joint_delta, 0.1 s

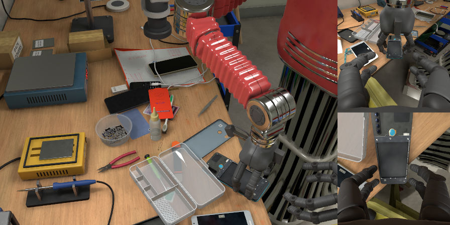R joints 94 -6 -100 83 -94 81 69, 440 147 744, 0 0 -100, -93 -36 0, 72, tips 18 -44 146, 18 44 147, -18 44 146, -18 -44 147. L joints -10 57 15 125 106 -62 36, 407 253 814, 30 -81 -50, -94 -35 0, 80, tips 18 48 146, 18 -48 147, -18 -49 147, -18 48 147. Torso joints 304. Camera 875 475 1452, -38 -62 -69, -85 52 -1

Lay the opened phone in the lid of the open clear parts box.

R496500497499497497498501t500500500i500500500m500500500r500500500 L500500500500500500500501t500500500i500500500m500500500r500500500
